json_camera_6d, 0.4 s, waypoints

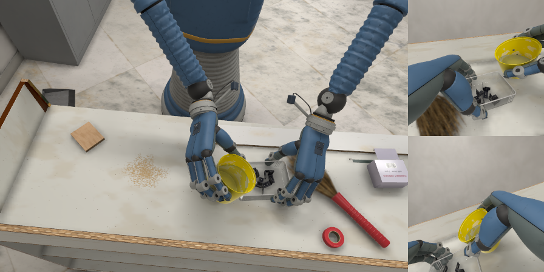R 86 132 860, 56 81 16, -51 48 -71, 115, tips 26 -3 198, 36 138 200, 7 137 199, -22 136 194. L 239 148 972, -49 53 69, -6 -81 58, 115, tips 26 -1 199, 37 -142 200, 7 -141 199, -22 -140 193. Camera 936, 5 -51 -86
{"right": {"position": [0.086, 0.132, 0.860], "rotation": [0.654, -0.317, -0.686, -0.510, 0.485, -0.710], "gripper": 0.115, "thumb": [0.026, -0.003, 0.198], "index": [0.036, 0.138, 0.200], "middle": [0.007, 0.137, 0.199], "ring": [-0.022, 0.136, 0.194]}, "left": {"position": [0.239, 0.148, 0.972], "rotation": [-0.869, -0.244, -0.430, -0.062, -0.810, 0.583], "gripper": 0.115, "thumb": [0.026, -0.001, 0.199], "index": [0.037, -0.142, 0.200], "middle": [0.007, -0.141, 0.199], "ring": [-0.022, -0.140, 0.193]}}

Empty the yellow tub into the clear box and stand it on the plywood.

{"right": {"position": [0.088, 0.133, 0.864], "rotation": [0.730, -0.305, -0.612, -0.458, 0.445, -0.769], "gripper": 0.100, "thumb": [0.026, 0.017, 0.201], "index": [0.037, 0.124, 0.200], "middle": [0.007, 0.129, 0.198], "ring": [-0.022, 0.131, 0.194]}, "left": {"position": [0.239, 0.148, 0.972], "rotation": [-0.869, -0.244, -0.430, -0.062, -0.809, 0.585], "gripper": 0.100, "thumb": [0.025, -0.023, 0.200], "index": [0.037, -0.130, 0.200], "middle": [0.007, -0.134, 0.199], "ring": [-0.022, -0.136, 0.193]}}
